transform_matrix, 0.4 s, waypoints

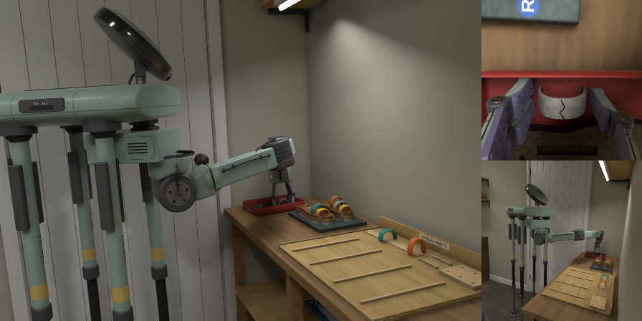R 505 543 829, 6 -12 -99, -87 -49 0, 61. Base. Camera 590 -1091 1259, -15 98 -15, 99 14 -6
matrix: 0.482 -0.874 0.064 0.505 -0.866 -0.486 -0.118 0.543 0.134 0.001 -0.991 0.829; gripper: 0.061
base: 0.000 0.000 0.000

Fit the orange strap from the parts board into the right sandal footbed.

matrix: 0.486 -0.874 -0.013 0.511 -0.873 -0.486 0.031 0.536 -0.034 -0.004 -0.999 0.894
